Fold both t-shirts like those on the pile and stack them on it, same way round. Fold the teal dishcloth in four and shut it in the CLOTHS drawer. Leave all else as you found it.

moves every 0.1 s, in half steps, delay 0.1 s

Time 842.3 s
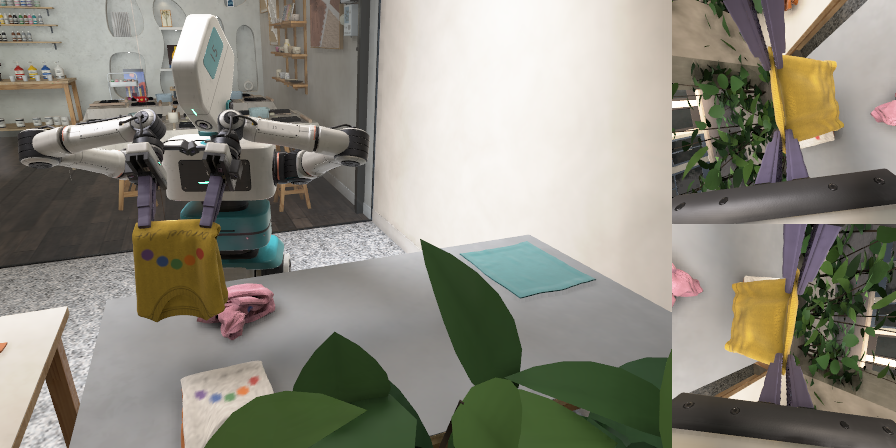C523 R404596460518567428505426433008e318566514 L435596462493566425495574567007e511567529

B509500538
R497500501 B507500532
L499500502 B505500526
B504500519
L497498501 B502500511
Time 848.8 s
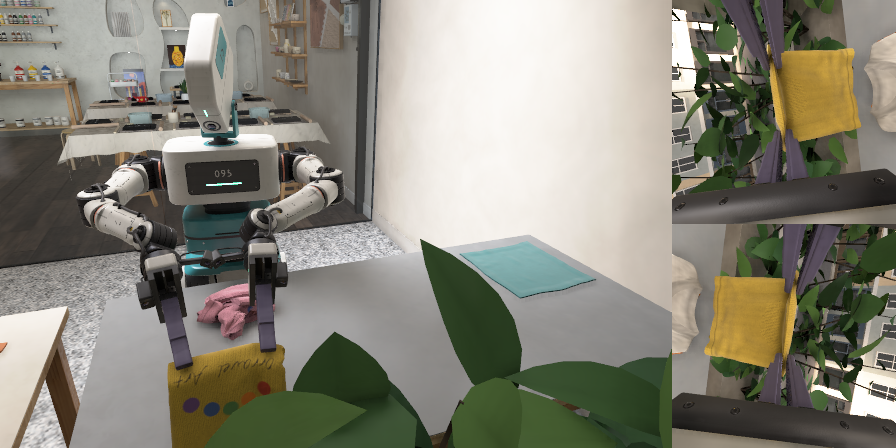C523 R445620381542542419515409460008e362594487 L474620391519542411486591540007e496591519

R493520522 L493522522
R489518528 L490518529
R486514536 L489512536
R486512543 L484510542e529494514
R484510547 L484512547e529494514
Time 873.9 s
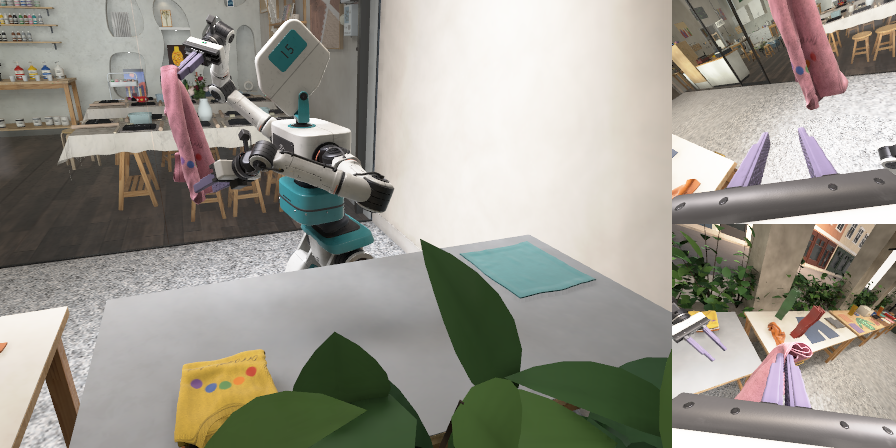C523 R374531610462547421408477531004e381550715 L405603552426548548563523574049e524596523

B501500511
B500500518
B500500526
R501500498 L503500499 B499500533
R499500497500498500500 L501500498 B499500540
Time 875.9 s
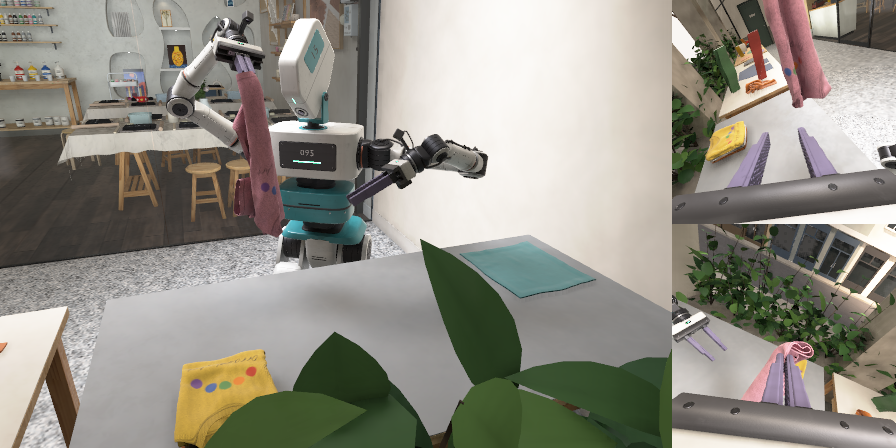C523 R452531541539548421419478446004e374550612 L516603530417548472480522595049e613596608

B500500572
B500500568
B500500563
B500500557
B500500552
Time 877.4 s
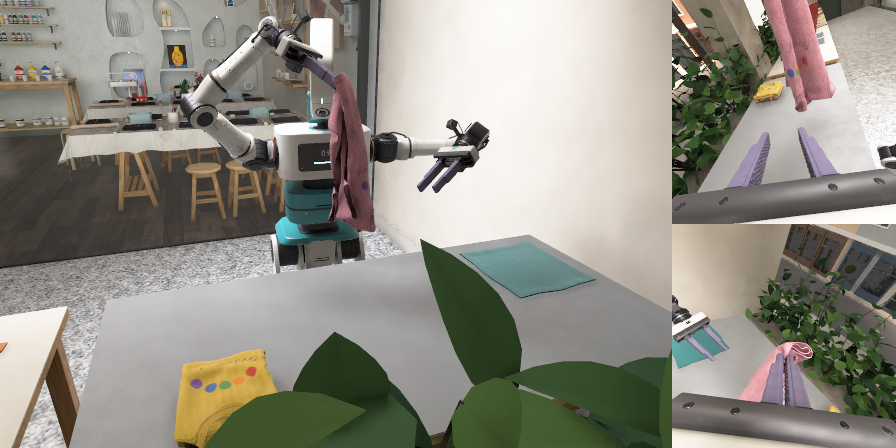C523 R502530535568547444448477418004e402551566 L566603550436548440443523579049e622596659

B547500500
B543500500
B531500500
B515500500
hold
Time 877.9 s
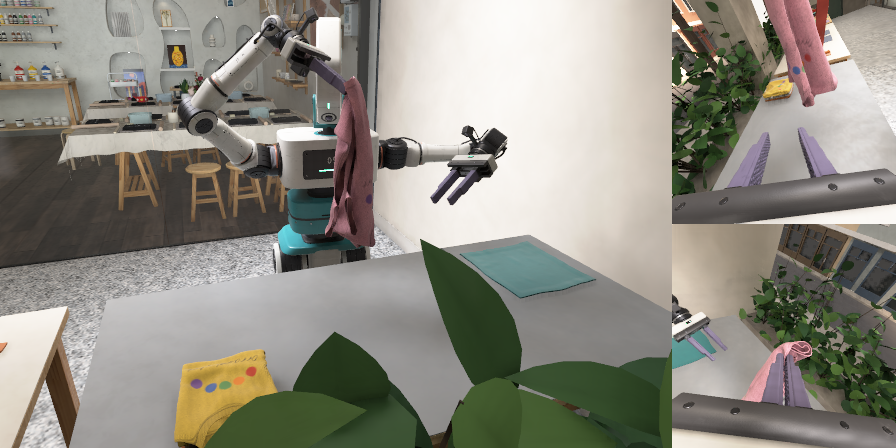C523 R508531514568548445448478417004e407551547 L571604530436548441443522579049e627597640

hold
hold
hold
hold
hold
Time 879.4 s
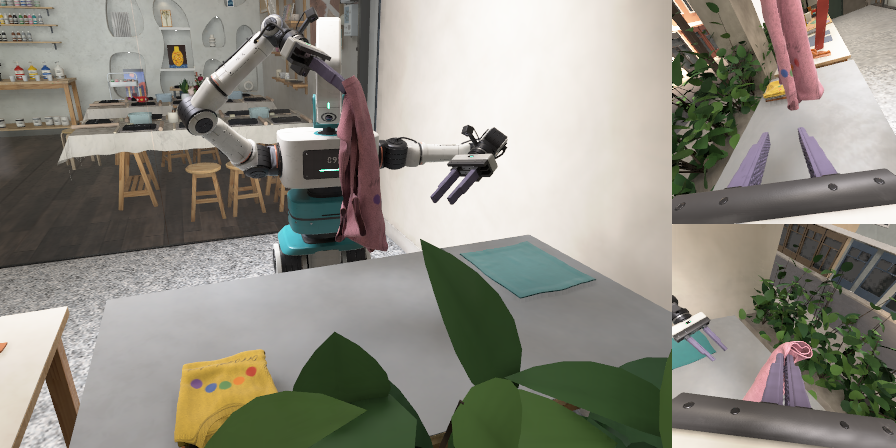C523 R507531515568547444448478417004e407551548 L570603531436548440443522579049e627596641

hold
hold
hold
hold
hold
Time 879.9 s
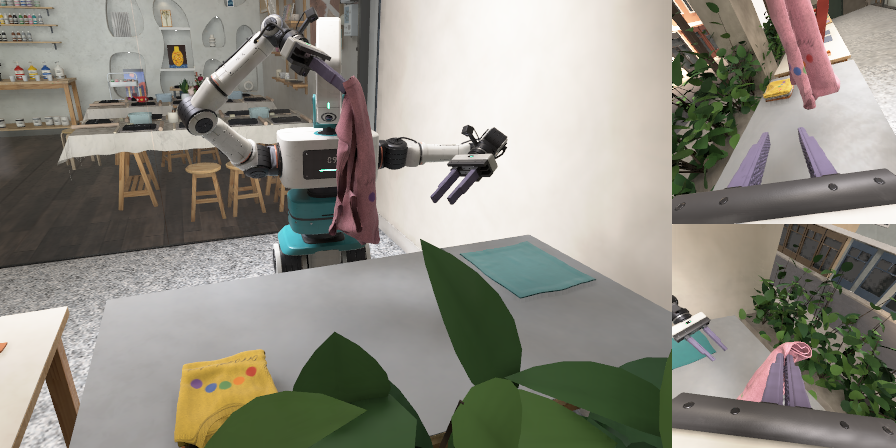C523 R507531515568547444448478417004e407551548 L570603531436548440443522579049e627596641

hold
hold
hold
hold
hold
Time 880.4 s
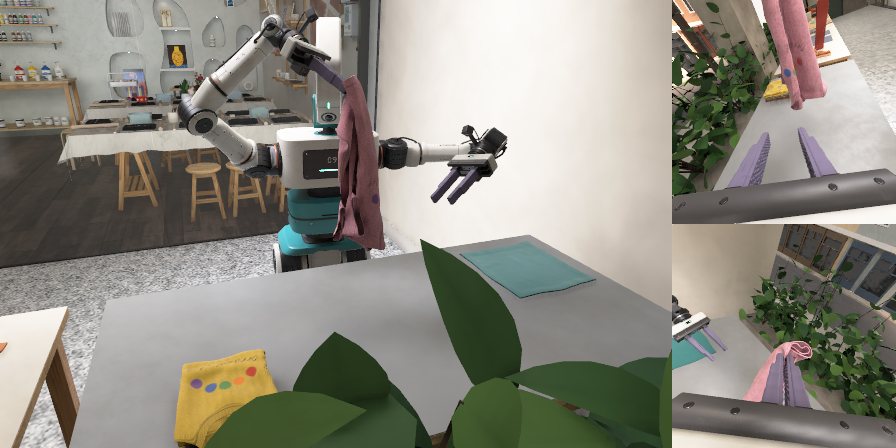C523 R507531515568547444448478417004e407551548 L570603531436548440443522579049e627596641

hold
hold
hold
hold
hold
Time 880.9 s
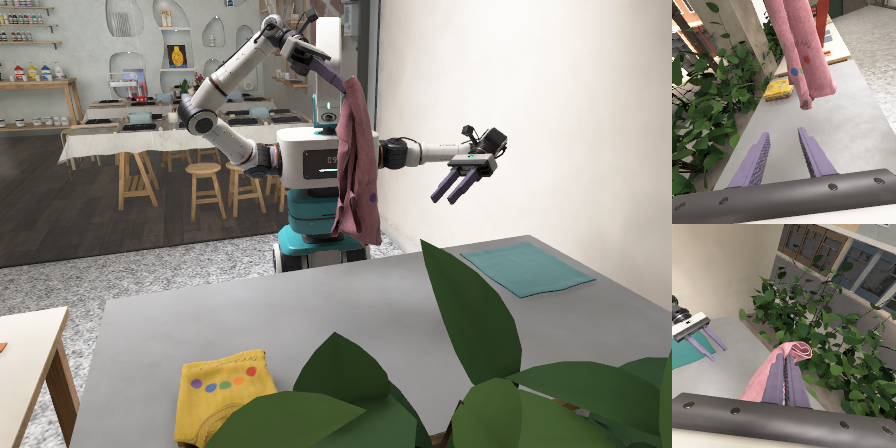C523 R507531515568547444448478417004e407551548 L570603531436548440443522579049e627596641

hold
hold
hold
hold
hold
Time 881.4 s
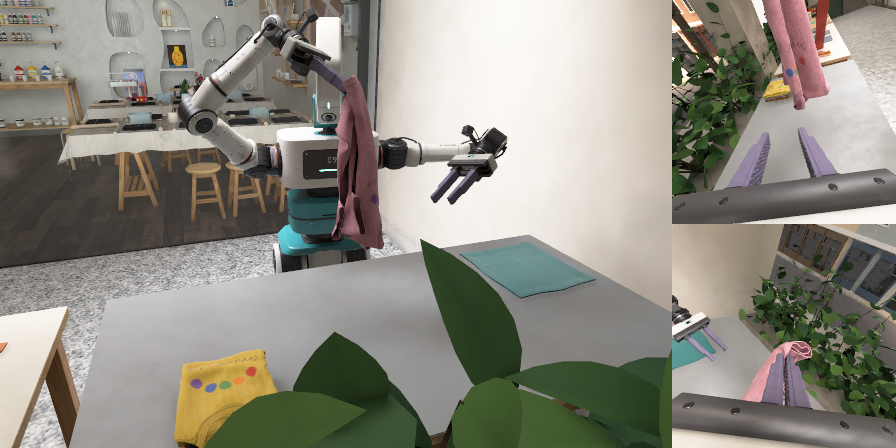C523 R507531515568547444448478417004e407551548 L570603531436548440443522579049e627596641

hold
hold
hold
hold
hold
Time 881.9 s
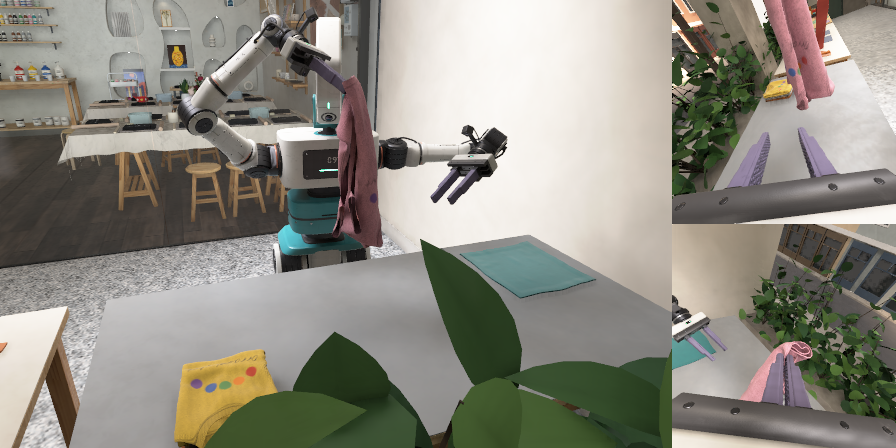C523 R507531515568547444448478417004e407551548 L570603531436548440443522579049e627596641

hold
hold
hold
hold
hold
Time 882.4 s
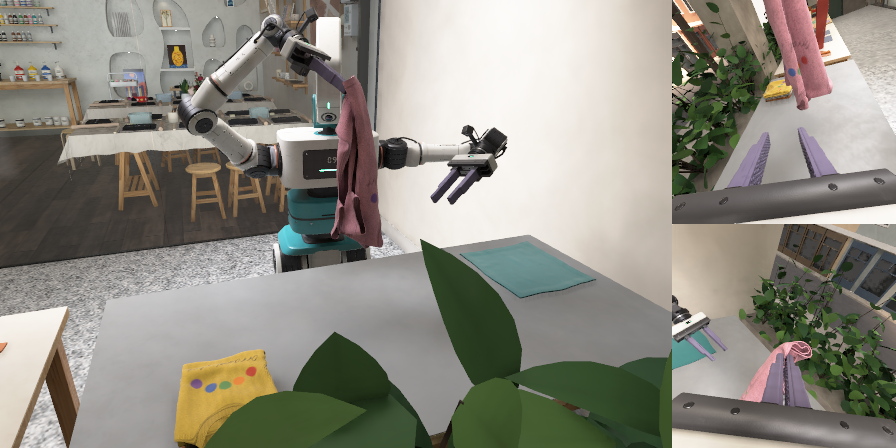C523 R507531515568547444448478417004e407551548 L570603531436548440443522579049e627596641

hold
hold
hold
hold
hold
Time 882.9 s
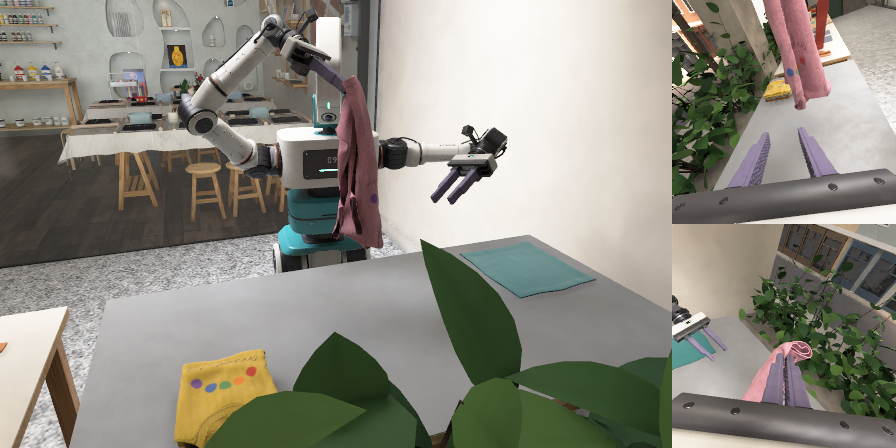C523 R507531515568547444448478417004e407551548 L570603531436548440443522579049e627596641

hold
hold
hold
hold
hold
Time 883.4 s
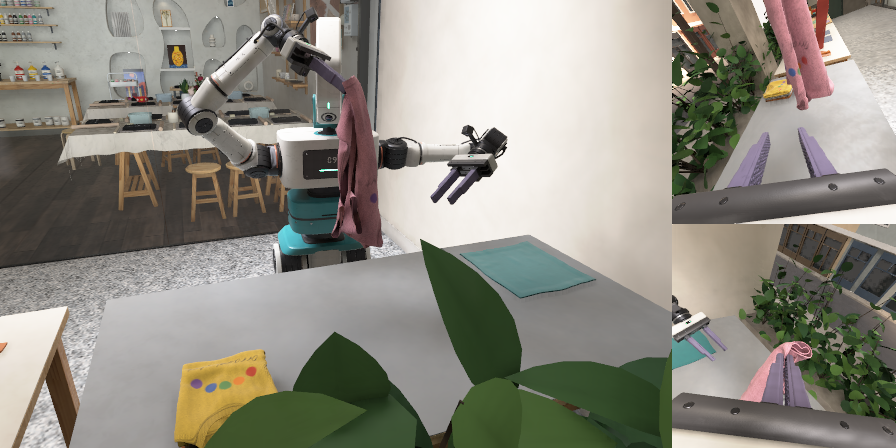C523 R507531515568547444448478417004e407551548 L570603531436548440443522579049e627596641

hold
hold
hold
hold
hold
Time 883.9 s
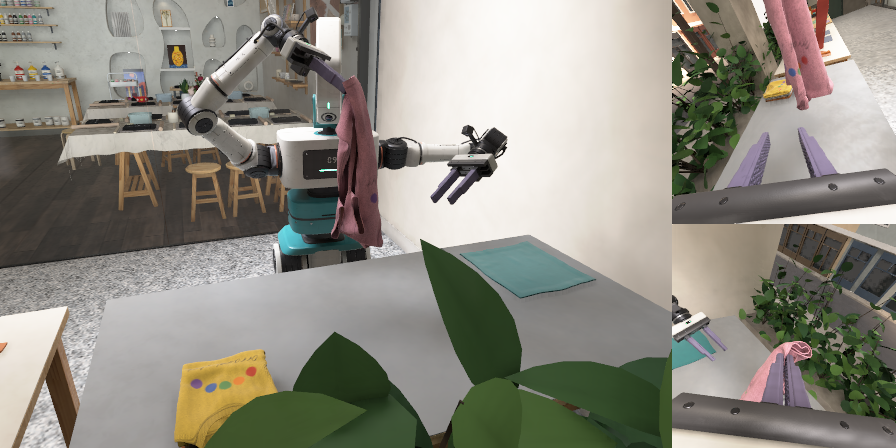C523 R507531515568547444448478417004e407551548 L570603531436548440443522579049e627596641

hold
hold
hold
hold
hold
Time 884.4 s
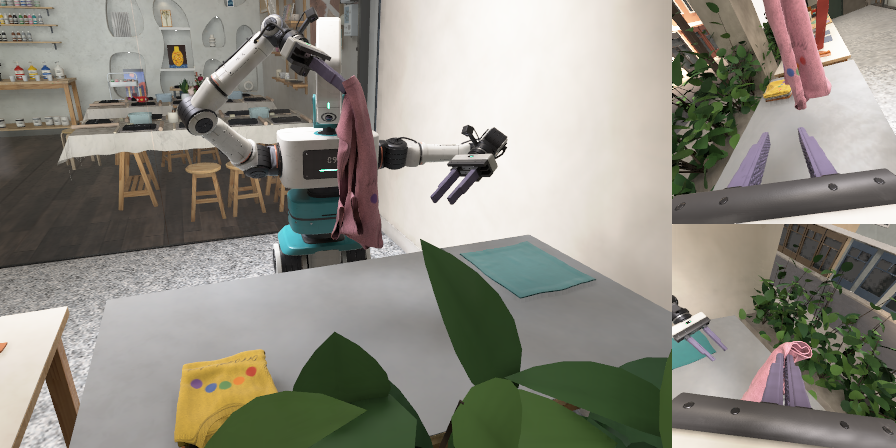C523 R507531515568547444448478417004e407551548 L570603531436548440443522579049e627596641

hold
hold
hold
hold
hold
hold
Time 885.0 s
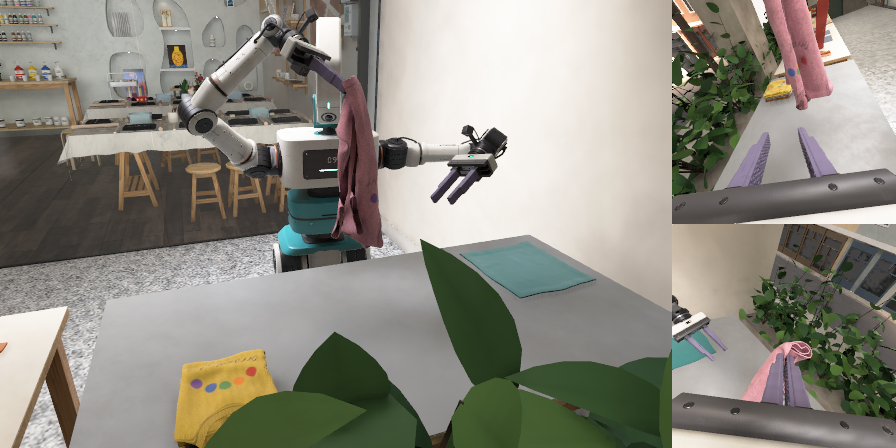C523 R507531515568547444448478417004e407551548 L570603531436548440443522579049e627596641

hold
hold
R498500499500502500500 L492496497498498503500
R498500496500504500500 L482490495498498506500
R497502493500506500500 L474488495499496509500
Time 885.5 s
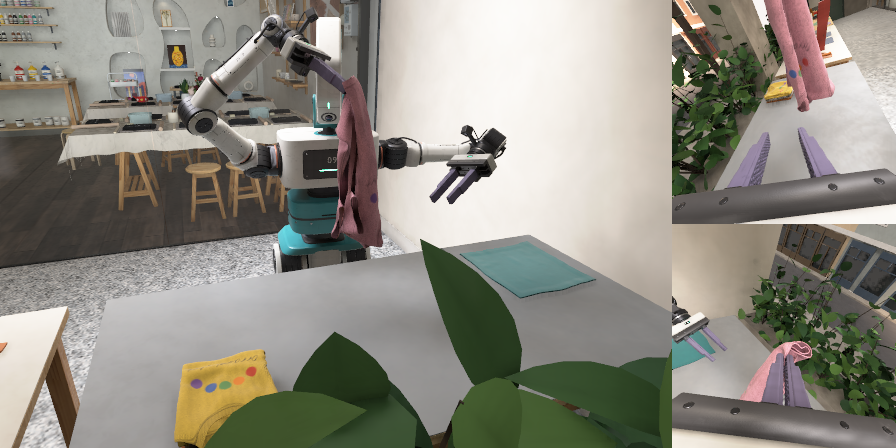C523 R507531515568547444447478418004e407550548 L569603531436547439442522578049e627596641

R498502489500510500500 L471484493497494512500
R495504485500516500500 L467482492496494514500
R493504481500518500500 L463480490496494514500
R492504480500520500500 L457478489495492516500
R489506476500524500500 L453476488495492518500
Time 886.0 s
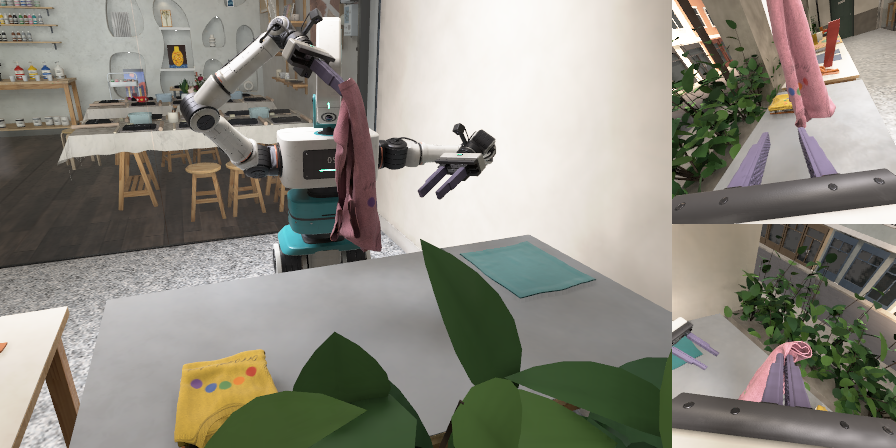C523 R506532511560548435437478426004e408549549 L560598528434537434435517574049e627597640

R489506473498528499500 L448474488494492520500
R487506472498530499500 L447472486493490522500
R487506472500532500500 L444470487493490522500
R486508470500532500500 L442468486493490522500
R487506472499530502500 L449470486493490522500
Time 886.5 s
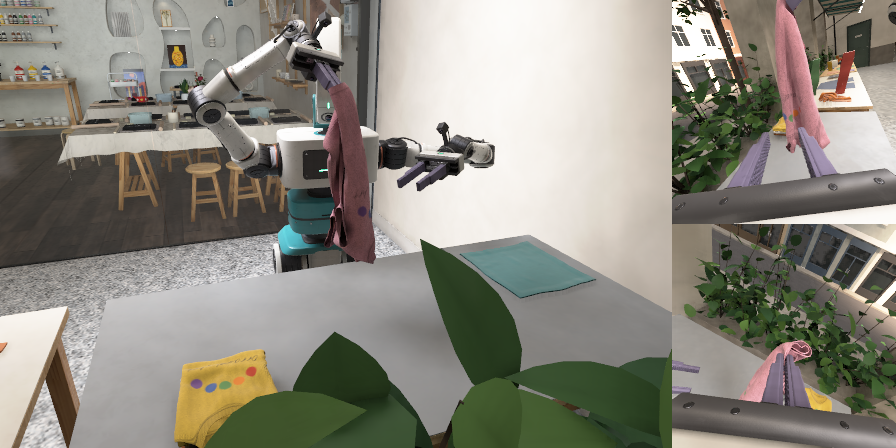C523 R502534503539547421419478446004e413544551 L545590525435520427426508567049e627598636

R488506475500526500500e524482511 L453472488494492520500
R490506479500524500500 L453476491495492518500
R489504481500524500500 L452476490495492518500
R488506478498526499500 L453476488494492520500
R488506478497526501500 L452472485495490523500
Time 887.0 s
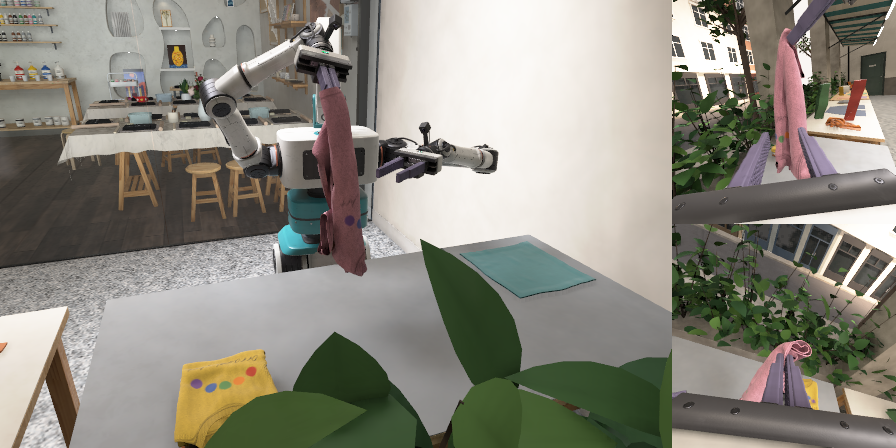C523 R499535497519548414408478468004e420540553 L531583521439504421421497561049e627600625

R488506478500528500500 L448468485494488524500
R487506477500528500500 L443466484492488523500
R488506478500526500500 L445464485492488523500
R489506481500524500500 L447466486494488524500
R489506483499522502500 L448470488492490523500
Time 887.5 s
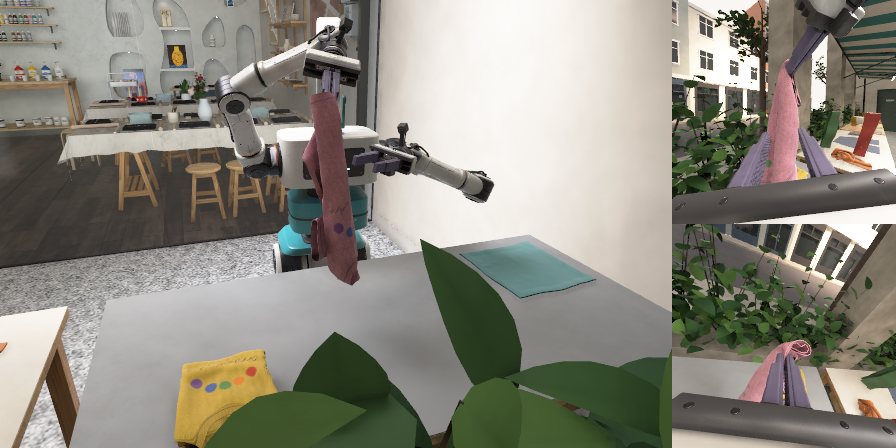C523 R496537490496548412403478492004e430538554 L516574518448486416417482554049e616616599

R493504486497518501500 L451472487493490522500
R495502489498514499500 L454474489494490520500
R496500492500510500500 L458476491493492517500
R496502495500506500500 L462480492495494516500
L466482494496494514500
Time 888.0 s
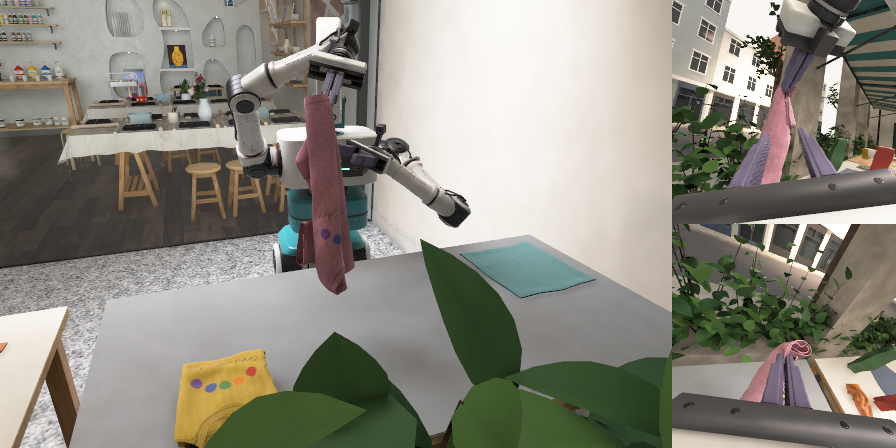C523 R494538487483547413403478507004e437538554 L502566514461471413418468548049e589631577

L468484494497494512500
L474486495496496509500
L480490494497496508500
L488494497498496506500
hold
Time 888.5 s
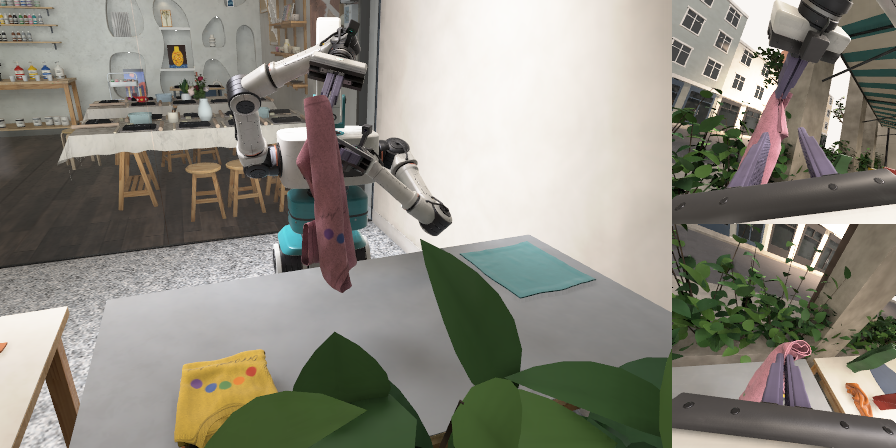C523 R494538487483547413403478507004e437538554 L496563513467466412419462545049e577634572

L499500502
hold
hold
hold
hold
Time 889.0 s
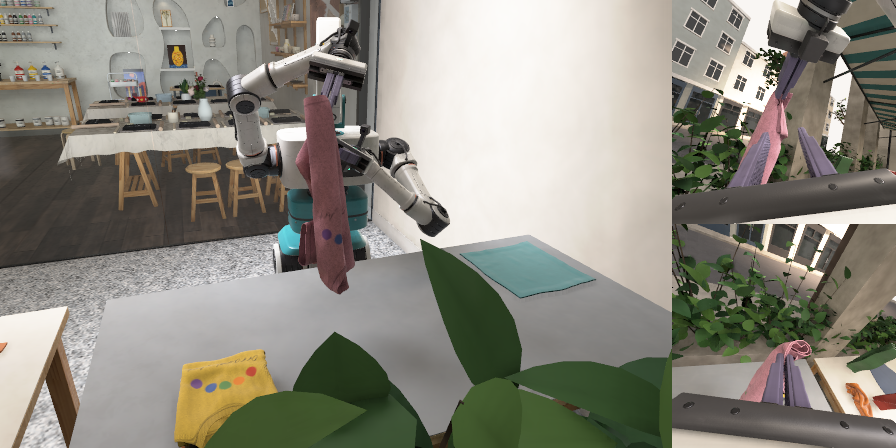C523 R494538487483547413403478507004e437538554 L495563513468465412419462545049e575634572

hold
hold
hold
hold
hold
hold
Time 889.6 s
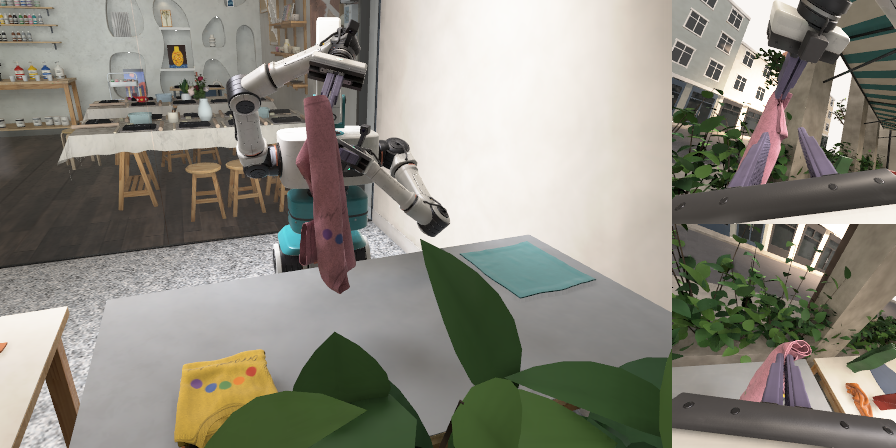C523 R494538487483547413403478507004e437538554 L496563513468465412419462545049e575634572

hold
hold
L499500497497506501500
L499498494497512501500
L499500494497516501500e536494514
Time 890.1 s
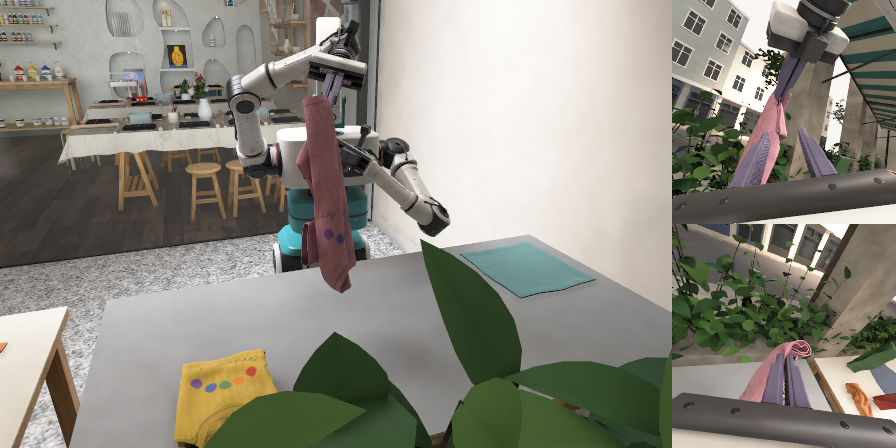C523 R494538487483547413403478507004e437538554 L495563513466465413420462546049e576634572

L499498494496518499497
L498500492496520499500
L497500491496524499500
L495500489494526498500
R500500500500502500500 L495500489494528498496
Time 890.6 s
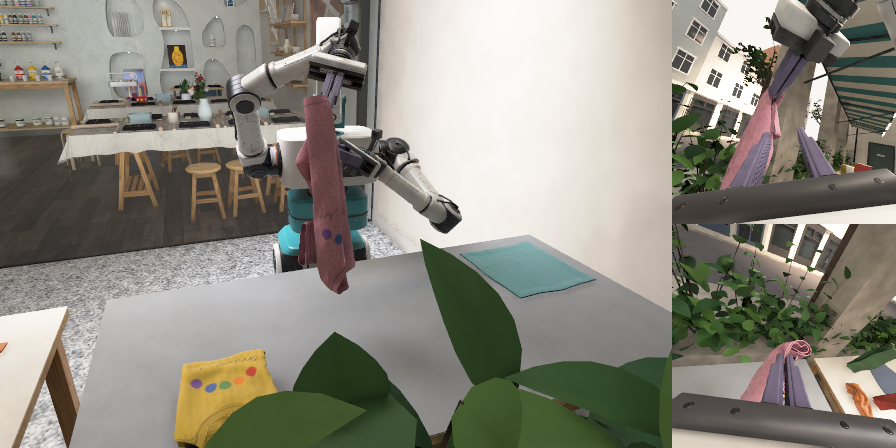C523 R494538487483547413403478507004e437538554 L495562510449461423431465564046e589632578

L496500488494528498500
L496498488493530500500
L494500487493532500500
L494500487494532498496
L496498488494532498500
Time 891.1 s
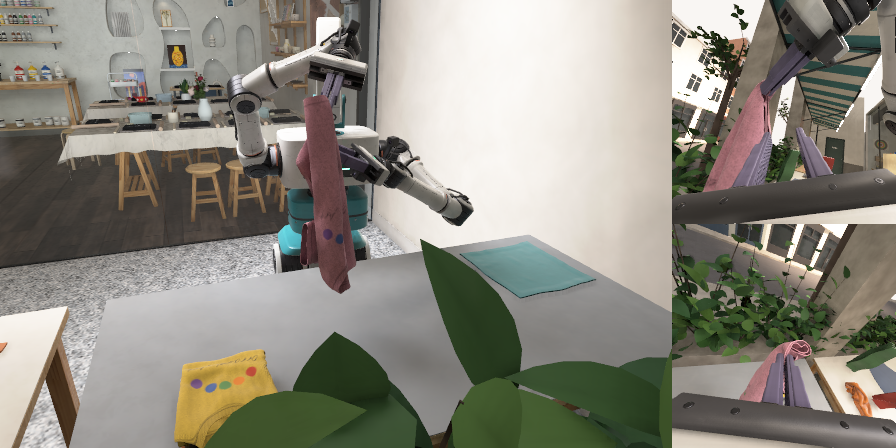C523 R494538487483547414403478507004e438538554 L493562507431458441450469581042e596628581

L497500486493532500500
L497500486493532500500
L496500488494530498500
L498500484497518498500
L500502481498506499497
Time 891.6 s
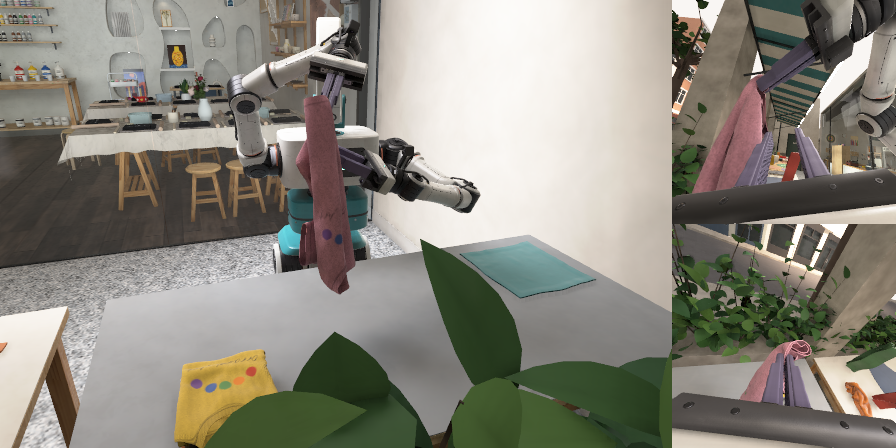C523 R494538487483547414403478507004e438538554 L493562503417455467476475594038e598616577

L498502482500500500497
L496502481500500500497
L498502482500500500497
L499502483
L500500486
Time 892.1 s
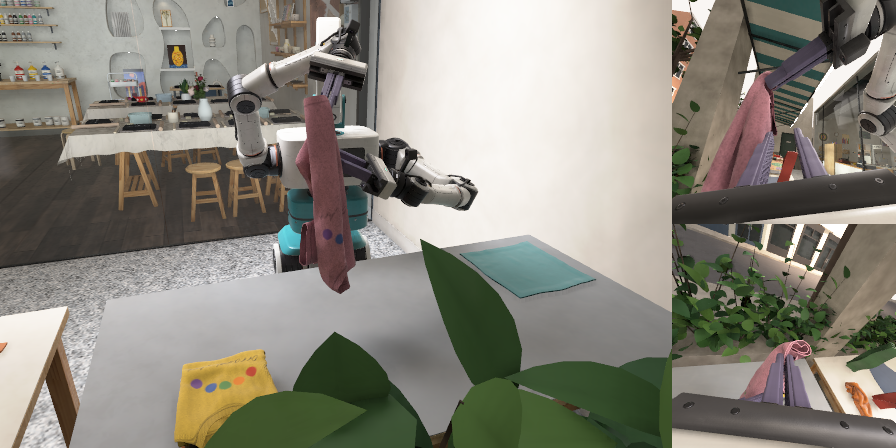C523 R494538487483547414403478507004e438538554 L492563497416455470479476595035e595613574

L499500487
hold
hold
hold
hold
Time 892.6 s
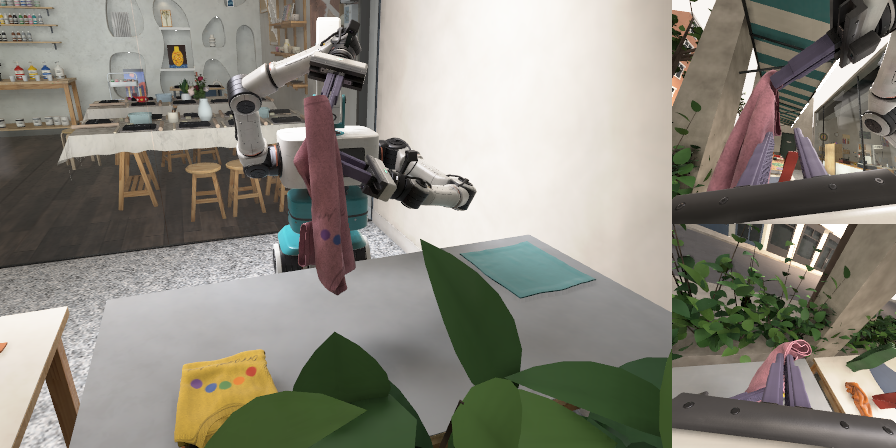C523 R494538487483547414403478507004e438538554 L492563495416455470479476595035e593613573

hold
hold
hold
hold
hold
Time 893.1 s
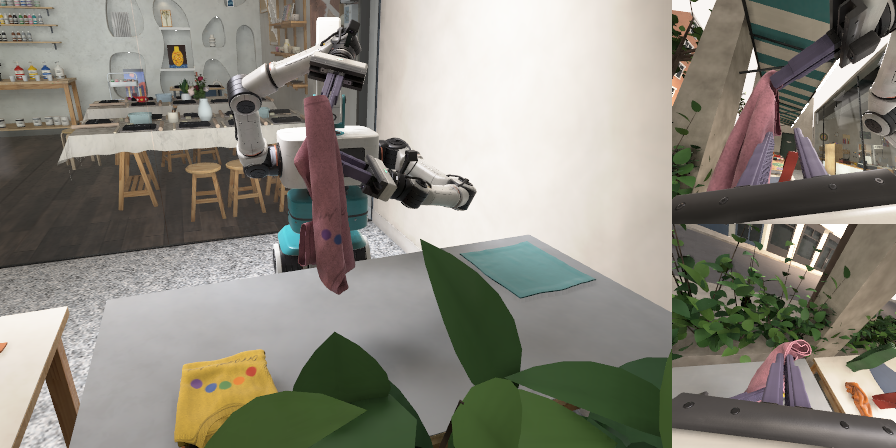C523 R494538487483547414403478507004e438538554 L492563495416455470479476595035e593613573

hold
hold
hold
hold
hold
hold
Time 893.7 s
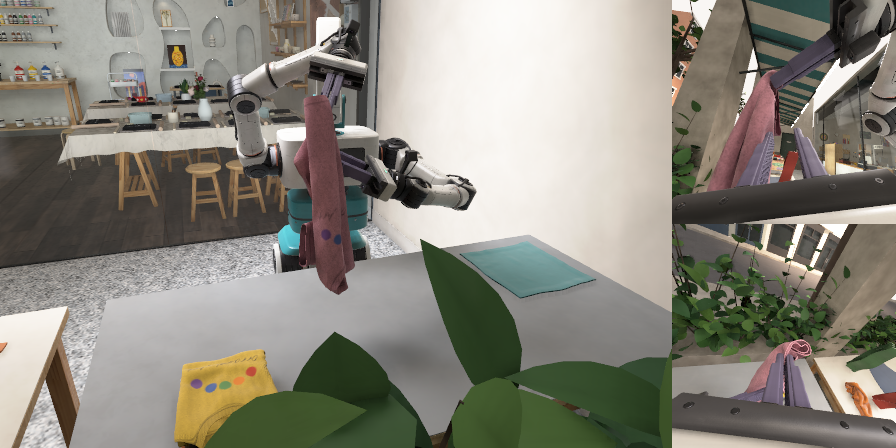C523 R494538487483547414403478507004e438538554 L492563495416455470479476595035e593613573

hold
hold
hold
hold
hold
hold
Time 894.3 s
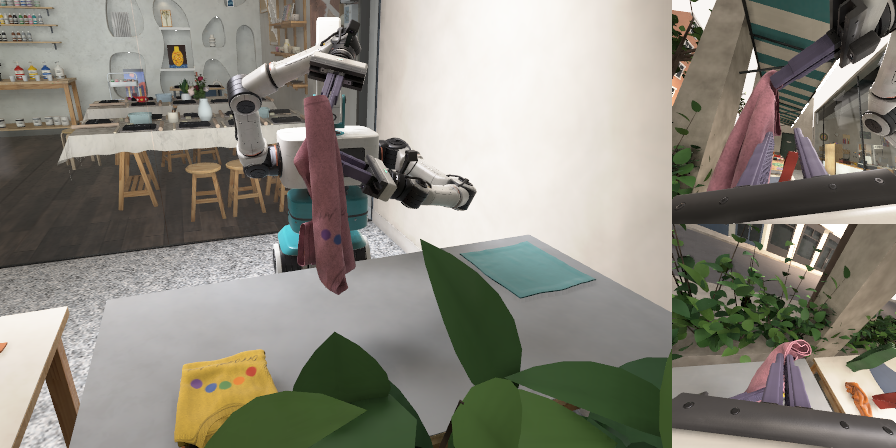C523 R494538487483547414403478507004e438538554 L492563495416455470479476595035e593613573

hold
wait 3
L499500497
L499500494
L498500492
L499502490
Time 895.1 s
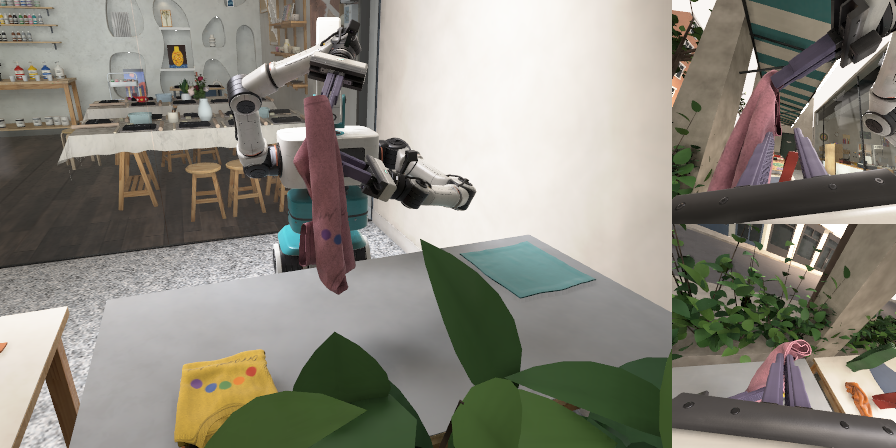C523 R494538487483547414403478507004e438538554 L492563494416455470479476595035e593613572

L499502490
L500500493
hold
L498500499
hold
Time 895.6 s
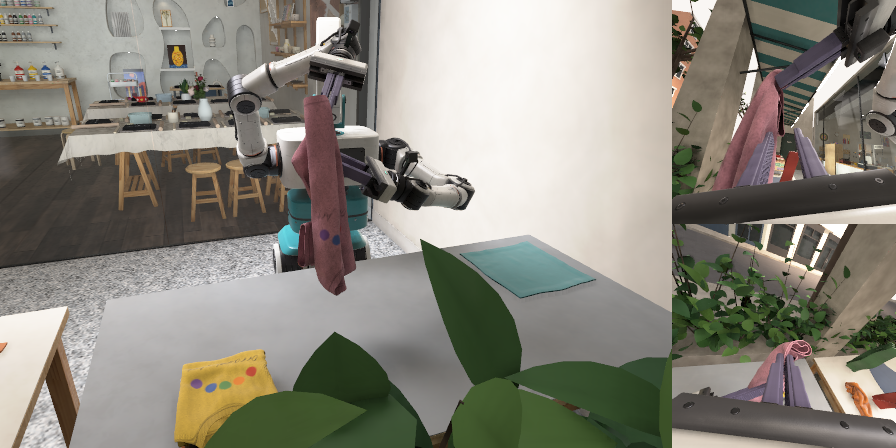C523 R494538487483547414403478507004e438538554 L492563492416455470479476595035e592612571

hold
hold
hold
hold
hold
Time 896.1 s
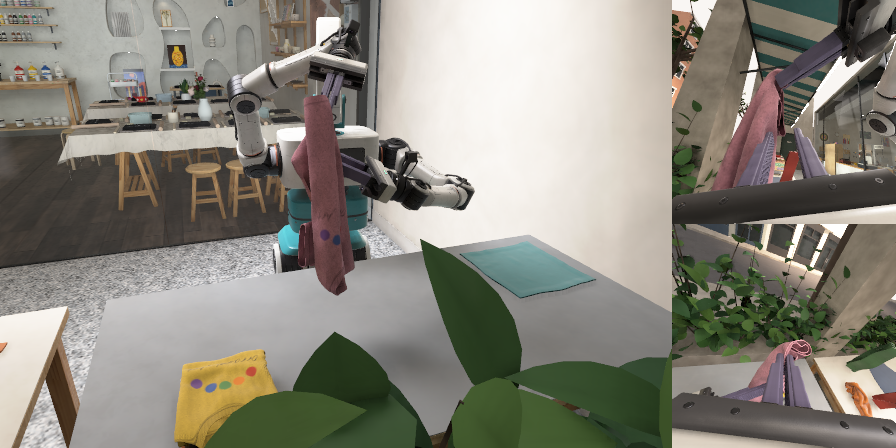C523 R494538487483547414403478507004e438538554 L492563492416455470479476595035e592612571

hold
hold
hold
hold
hold
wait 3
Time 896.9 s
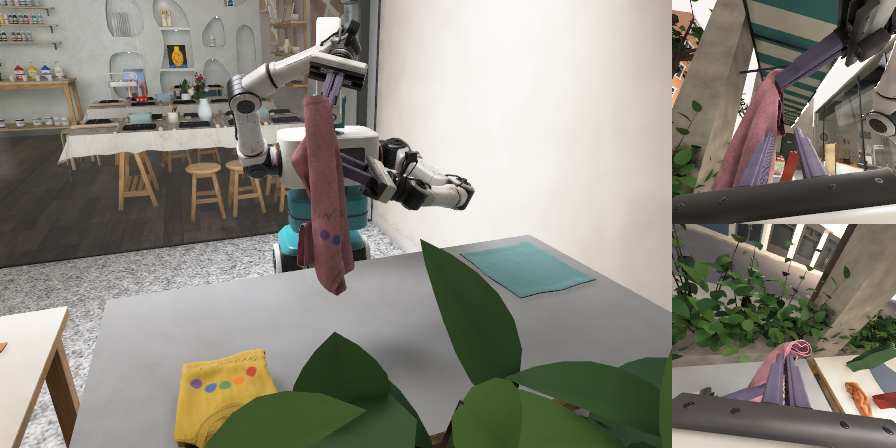C523 R494538487483547414403478507004e438538554 L492563492416455470479476595035e592612571

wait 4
L498498499
L494496498
L489494498
L485492497
L482490495
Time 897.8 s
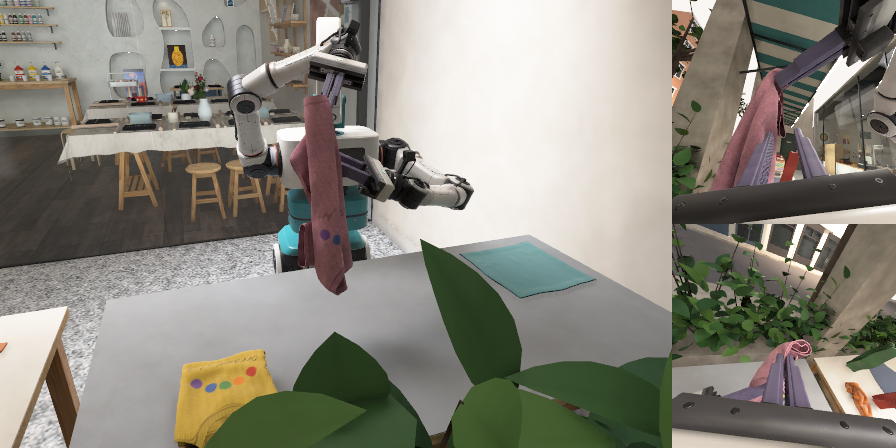C523 R494538487483547414403478507004e438538554 L489562492416455470479476595035e590611570

L482490495500500500497
L482490495
L483492496
L488494497
L494496498
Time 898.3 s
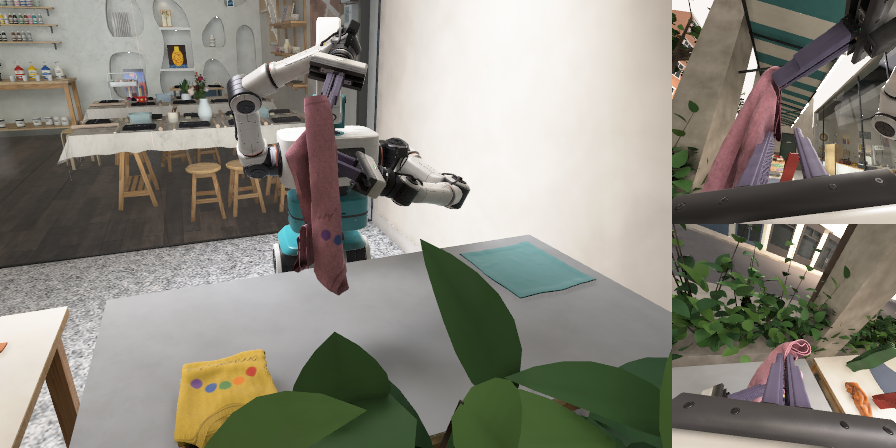C523 R494538487483547414403478507004e438538554 L485559490416455470479476595032e587610568

L497498501
hold
hold
hold
hold
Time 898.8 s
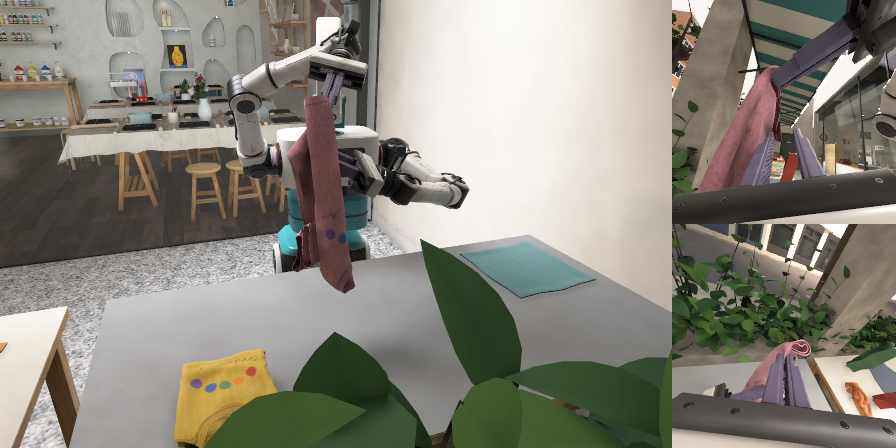C523 R494538487483547414403478507004e438538554 L484559491416455470479476595032e586610568

hold
hold
hold
hold
hold
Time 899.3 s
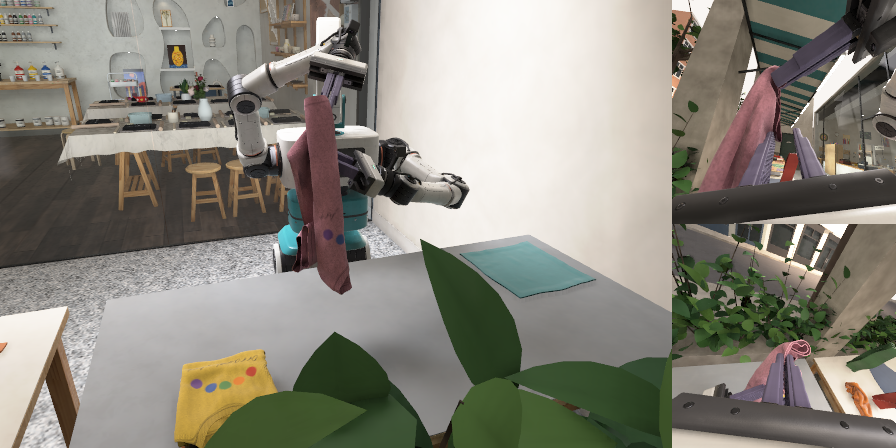C523 R494538487483547414403478507004e438538554 L484559491416455470479476595032e586610568

hold
hold
hold
hold
hold
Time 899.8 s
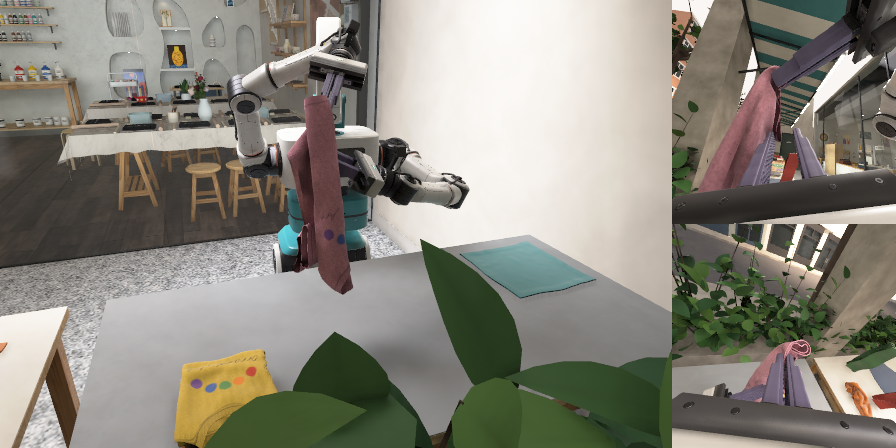C523 R494538487483547414403478507004e438538554 L484559491416455470479476595032e586610568

hold
hold
hold
hold
hold
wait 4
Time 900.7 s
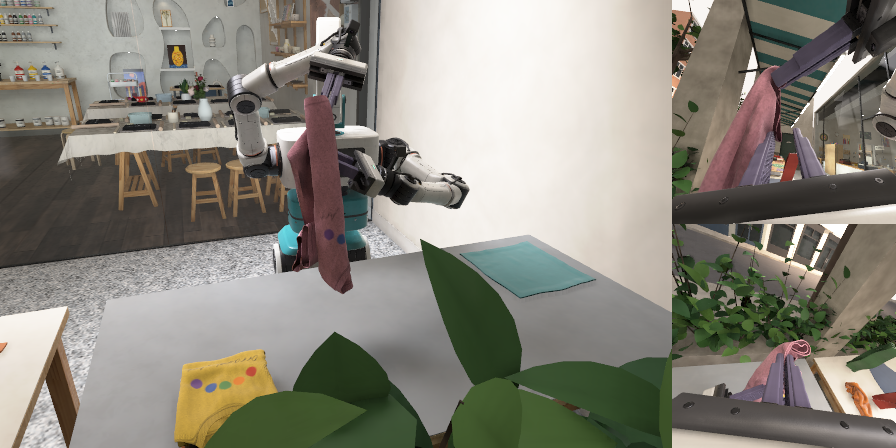C523 R494538487483547414403478507004e438538554 L484559491416455470479476595032e586610568

hold
hold
hold
L493496496
L487494494
L483492493
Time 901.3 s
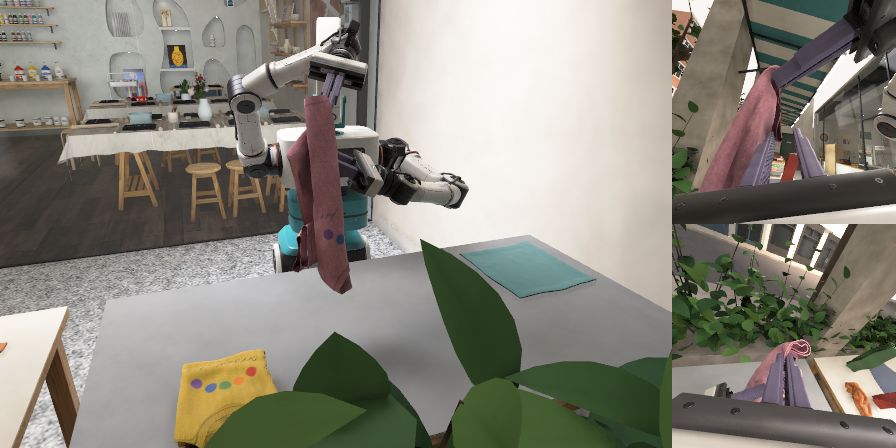C523 R494538487483547414403478507004e438538554 L484559490416455470479476595032e586609567

L481490492
L482490491
L486492493
L492496497
hold
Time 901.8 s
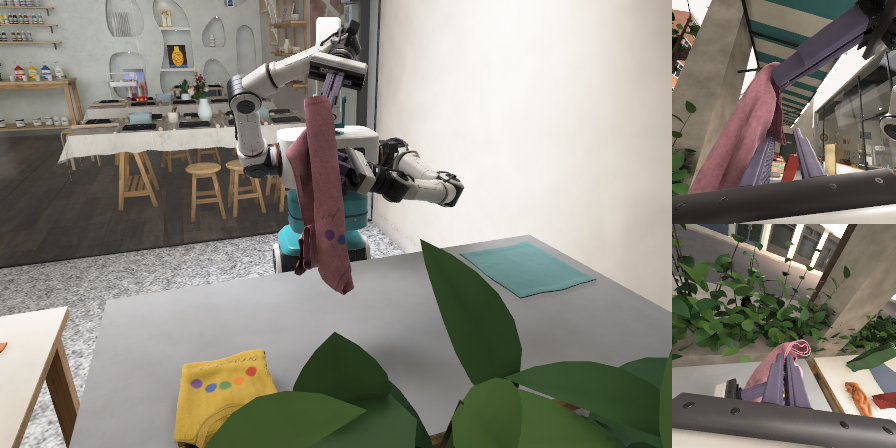C523 R494538487483547414403478507004e438538554 L479556488416455470479476595032e582607565

hold
hold
hold
hold
hold
hold
